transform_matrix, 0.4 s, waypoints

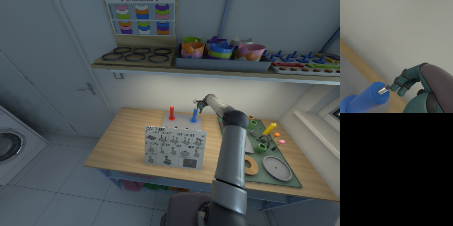R 821 -20 169, 0 0 -100, 99 16 0, 44, tips 15 17 125, 24 76 126, 6 76 126, -10 40 66, -22 39 60. Base. Camera 26 162 862, 72 8 -69, 11 -99 0
matrix: -0.164 0.986 0.003 0.821 0.986 0.164 -0.003 -0.020 -0.003 0.002 -1.000 0.169; gripper: 0.044; thumb: 0.015 0.017 0.125; index: 0.024 0.076 0.126; middle: 0.006 0.076 0.126; ring: -0.010 0.040 0.066; little: -0.022 0.039 0.060
base: 0.000 0.000 0.000

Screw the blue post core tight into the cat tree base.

matrix: -0.164 0.986 0.003 0.816 0.986 0.164 -0.003 0.011 -0.003 0.003 -1.000 0.165; thumb: 0.015 0.018 0.124; middle: 0.006 0.076 0.125; ring: -0.010 0.040 0.065; little: -0.022 0.040 0.059
